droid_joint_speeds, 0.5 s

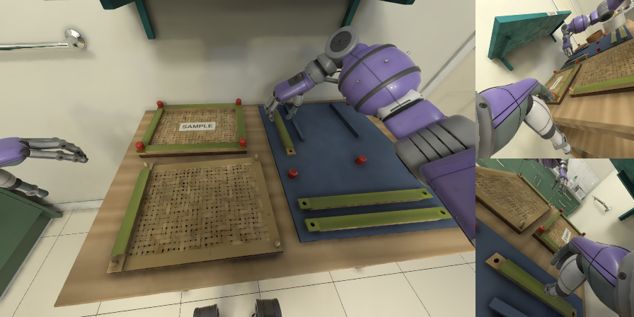R joints 101 36 -47 65 94 -87 -71, 623 -187 74, 15 3 -99, 0 100 3, 40, tips 15 19 125, 24 75 125, 6 74 125, -10 40 66. L joints 24 53 37 107 102 -83 -46, 426 376 88, 22 -26 -94, -62 71 -34, 92, tips 15 7 125, 21 -100 126, 4 -100 125, -12 -101 122. Torso joints 331. Base. Head -5 50. Camera 189 -7 387, 64 -6 -77, -9 -100 0

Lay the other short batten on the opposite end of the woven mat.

[-0.06, -0.01, 0.02, -0.13, -0.01, 0.05, -0.18, 0.58, 0.000, 0.000, 0.000, 0.000, 0.000, 0.000, 0.000, 0.000, 0.000, 0.000, 0.000, 0.000, 0.00, 0.00, 0.00, 0.00, 0.00, 0.00, 0.00, 0.04, 0.000, 0.000, 0.000, 0.000, 0.000, 0.000, 0.000, 0.000, 0.000, 0.000, 0.000, 0.000, 0.000, 0.000, 0.000, 0.000, 0.00, 0.00]
